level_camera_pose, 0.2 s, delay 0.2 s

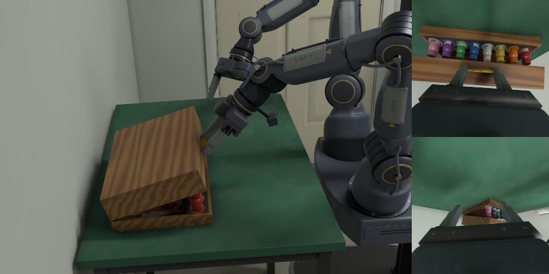R 17 633 1461, -40 77 -50, 78 0 -63, 90. L -32 612 1160, -69 73 -3, 5 0 -100, 60. Base. Camera 734, -3 46 89, 100 6 0
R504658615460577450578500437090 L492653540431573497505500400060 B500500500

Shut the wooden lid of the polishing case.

L495662540433574497505500400055
